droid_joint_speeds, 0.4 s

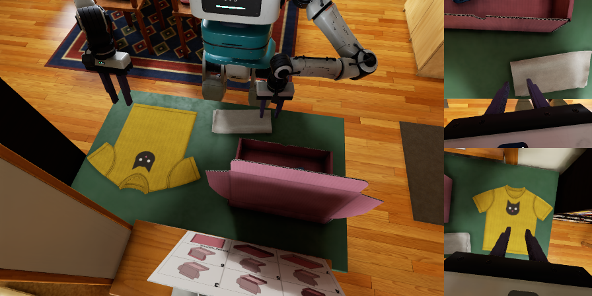R joints 130 52 -123 100 -75 78 41, 506 -299 251, 21 0 -98, 0 -100 0, 40. L joints 44 50 -57 131 66 -102 80, 325 189 51, 0 -4 -100, 19 -98 4, 49. Torso joints 327. Base. Camera 968 180 903, -46 -15 -87, -22 97 -5

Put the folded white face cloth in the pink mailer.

[0.00, 0.00, 0.00, 0.00, 0.00, 0.00, -0.01, 0.69, -0.02, -0.01, -0.02, -0.02, -0.04, 0.02, -0.01, 0.62, 0.000, 0.000, 0.000, 0.000]
